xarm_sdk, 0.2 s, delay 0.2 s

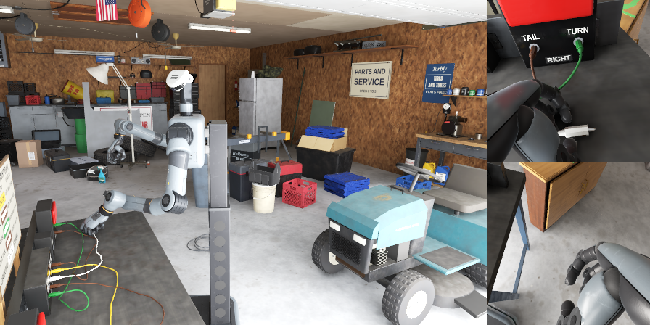R 470 -256 1126, -41 21 -89, 91 -1 -42, 11, tips 17 27 107, 26 65 109, 6 44 75, -13 40 67. L 502 165 879, 17 -43 -89, -79 -60 13, 11, tips 17 -27 108, 26 -65 108, 6 -44 75, -13 -40 67. Base. Camera -84 1728 1597, -9 -97 -24, -100 9 1
right.set_servo_cartesian([470.4, -255.7, 1126.2, -154.4, -10.8, 84.4])
right.set_gripper_position(95)
right.move_thumb(16.9, 27.4, 107.3)
right.move_index(25.6, 65.3, 109.4)
right.move_middle(5.6, 43.9, 74.7)
right.move_ring(-13.1, 40.5, 66.5)
left.set_servo_cartesian([501.6, 164.5, 879.0, 171.4, -26.3, -49.2])
left.set_gripper_position(94)
left.move_thumb(17.1, -27.3, 107.6)
left.move_index(25.7, -65.4, 108.4)
left.move_middle(5.6, -43.5, 75.0)
left.move_ring(-13.1, -40.1, 66.9)
base.move(0.0, 0.0, 0.0)

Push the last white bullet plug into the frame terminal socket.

right.set_servo_cartesian([470.8, -255.6, 1126.0, -154.3, -10.8, 84.4])
right.move_thumb(16.3, 27.4, 107.3)
right.move_middle(5.6, 44.1, 74.6)
right.move_ring(-13.2, 40.5, 66.4)
left.set_servo_cartesian([501.0, 164.4, 876.6, 171.0, -26.1, -49.1])
left.set_gripper_position(24)
left.move_thumb(17.0, -31.4, 107.6)
left.move_index(24.4, -58.1, 108.9)
left.move_middle(5.6, -43.2, 74.7)
left.move_ring(-13.2, -39.8, 67.1)
base.move(0.2, 0.0, 0.0)
